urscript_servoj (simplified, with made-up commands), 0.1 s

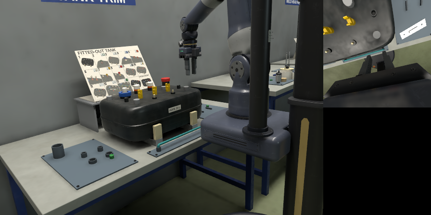R joints 13 17 99 0 63 -13, 417 -83 281, 0 0 -100, 0 -100 0, 33. Torso joints 495. Base. Camera -418 839 447, 73 -63 -26, -66 -74 -7
servoj([0.2282, 0.2985, 1.7350, -0.0010, 1.1067, -0.2308])
rq_move(177)
set_torso([0.495])
set_base([0.000, 0.000, 0.0000])

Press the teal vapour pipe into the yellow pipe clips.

servoj([0.1920, 0.2842, 1.7768, -0.0013, 1.0798, -0.3138])
